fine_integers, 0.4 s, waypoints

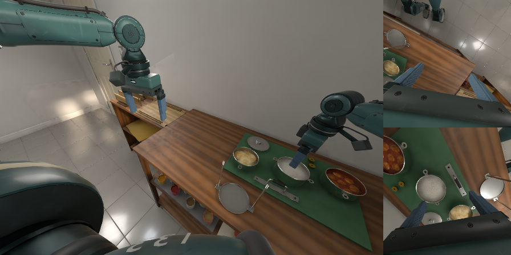R 538 -210 187, -1 -1 -100, -85 53 0, 101. L 388 309 334, 0 0 -100, 0 100 0, 110. Base. Head 23 37. Camera 109 34 549, 73 31 -61, 39 -92 0
53835,-20990,18742,15223,-27329,39,10134,38774,30875,33389,-18,31408,3,11000,0,0,0,3999,6516

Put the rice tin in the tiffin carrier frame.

53835,-20990,13742,15256,-27324,34,4784,38781,30874,33461,-18,31410,5,11000,-30,-8,-2,3999,6517
